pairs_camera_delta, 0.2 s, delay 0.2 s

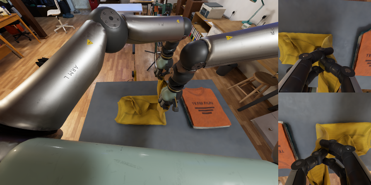R 149 64 519, 0 58 82, -100 2 -1, 0, tips 0 -2 141, 23 -2 143, 0 14 148, -23 -3 143. L 148 -110 635, 0 56 83, 100 0 0, 0, tips 0 -2 142, 23 9 142, 0 -19 146, -23 0 143. Base. Head 5 55. Camera 735, 0 -57 -82

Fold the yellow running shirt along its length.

R: position x=-1 y=+0 z=+0 thumb thumb_x=+0 thumb_y=+10 thumb_z=-6 index index_x=+0 index_y=+0 index_z=+0 middle middle_x=+0 middle_y=-13 middle_z=-5 ring ring_x=+0 ring_y=+1 ring_z=+0 | L: position x=-1 y=+0 z=+0 rotation rx=+0.0 ry=+0.1 rz=-0.1 thumb thumb_x=+0 thumb_y=-11 thumb_z=-7 index index_x=+0 index_y=+1 index_z=+0 middle middle_x=+0 middle_y=+12 middle_z=-3 ring ring_x=+0 ring_y=+2 ring_z=-1 | base forward=+0 left=+1 turn_left=+0.0
